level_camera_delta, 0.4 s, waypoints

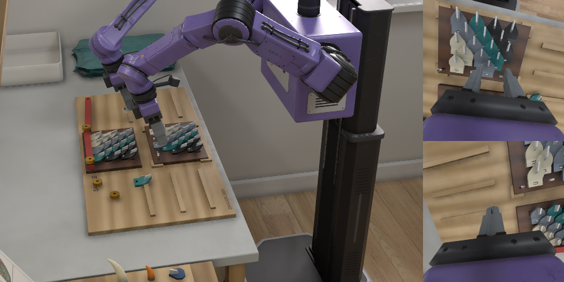R -241 972 1870, 28 96 6, 19 0 -98, 2. L -141 977 1690, 28 96 6, 20 0 -98, 46. Base. Camera 1044, 0 51 86, 100 0 0

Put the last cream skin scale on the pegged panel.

R565488412500498499498 L478495403500500500500 B500500500
